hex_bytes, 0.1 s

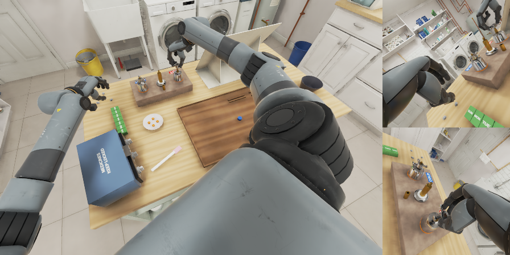R -76 488 720, -3 100 5, -91 -5 41, 23, tips 17 26 123, 25 66 125, 6 67 125, -13 42 57. L -389 486 510, 4 89 46, -8 47 -88, 32, tips 17 -23 124, 26 -71 125, 6 -71 124, -15 -71 121. Base. Head -40 57. Camera 634, 0 83 55, 100 0 0

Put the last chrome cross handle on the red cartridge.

8007FF81F7FE7FA819E81800800800800800800800800800800800800800800800800800800AB7800800800800800800800800800800800800800800800800800
